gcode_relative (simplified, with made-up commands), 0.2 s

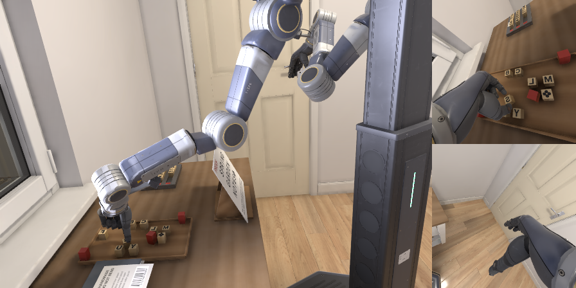R 422 -165 335, 0 0 -100, 100 0 0, 96, tips 15 -12 123, 21 106 124, 4 106 125, -13 107 122, -28 104 102. L 193 659 48, -1 0 -100, -100 0 1, 13, tips 15 -27 124, 15 -67 125, 6 -43 74, -10 -41 66, -21 -39 59. Base. Camera -587 724 550, 85 -40 -34, -46 -88 -10

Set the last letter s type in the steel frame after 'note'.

T2 G91 G1 X3.7 Y2.5 Z-2.0 A-0.1 B0.0 C-0.9 S12.4
